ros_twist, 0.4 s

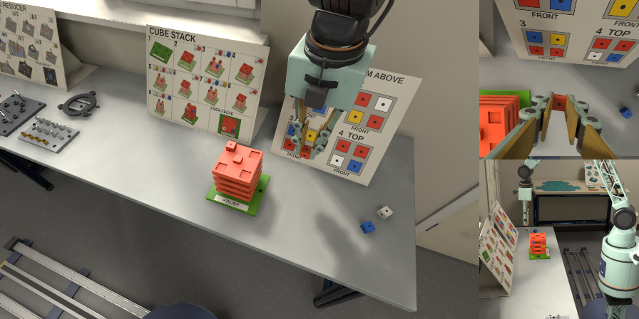R 632 -209 172, 2 -2 -100, -11 -99 2, 21. Camera 247 -213 619, 53 26 -81, 38 -92 -4

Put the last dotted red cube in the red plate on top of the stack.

twist: {linear: {x: -0.065, y: 0.204, z: 0.037}, angular: {x: -0.01, y: 0.00, z: 0.21}}
gripper: {position: 0.012}
